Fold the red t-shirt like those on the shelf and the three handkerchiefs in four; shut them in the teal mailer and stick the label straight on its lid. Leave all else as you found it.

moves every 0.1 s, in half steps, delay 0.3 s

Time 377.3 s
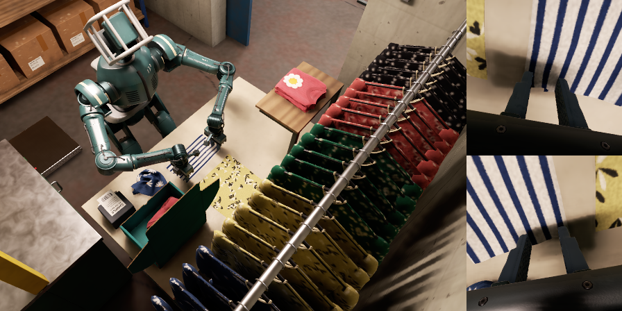C557 R453873453500600500576500435037e383806431 L491872499500600501424499565037e502810573

hold
R502500499 L498500501
R507502496 L496500501499500498500
R510502496 L496502501
R504504499 L498504501
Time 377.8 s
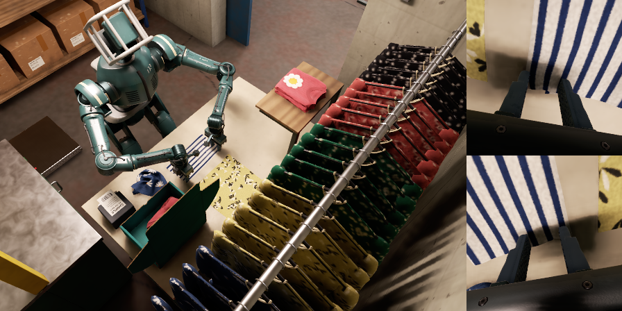C557 R453874453500600500576500435037e383806431 L491873499500600501424499565037e502811573

R500506500 L500506500
R500506500 L500508500
R502506499 L500508500
R500506500 L500506500
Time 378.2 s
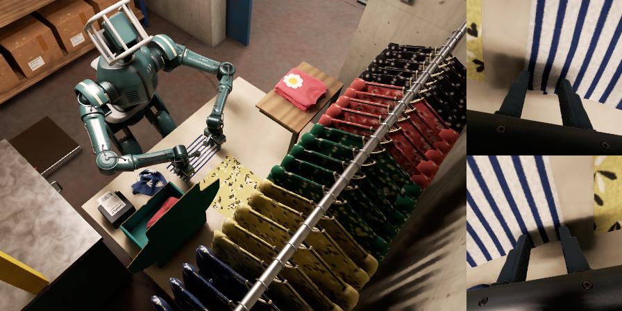C557 R454875453500600500576500435037e384807431 L490873499500600500424500565037e502811573

R500508500 L500506500
R500508500 L498508501
R500508500 L498510501
L500508500
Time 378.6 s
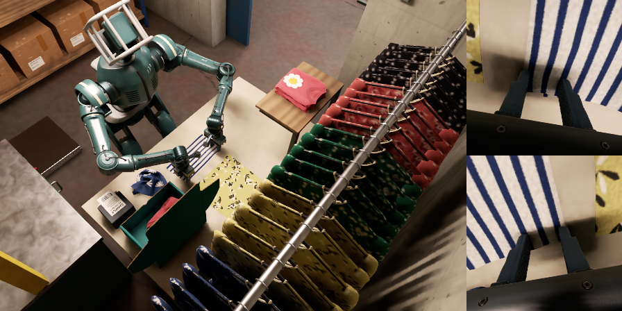C557 R454876453500600500576500435037e384807432 L490875499500600500424500565037e502812573

R498508501500500500494 L498508501500500500494
R497508503 L495508504
R495506504500500500490 L494508505500500500490
R495506504 L495508504
